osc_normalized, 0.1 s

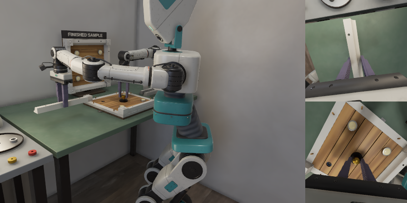R 382 -244 65, 0 0 -100, -100 5 0, 36. L 604 106 96, 0 0 -100, 87 -49 0, 37. Base. Camera 0 1104 476, 13 -94 -30, -99 -15 6

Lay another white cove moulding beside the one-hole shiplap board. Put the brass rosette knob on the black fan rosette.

[0.002, 0.002, 0.002, 0.000, 0.000, 0.333, 0.43, 0.000, 0.000, 0.000, 0.000, 0.000, 0.000, 0.55, 0.000, 0.000, 0.000]
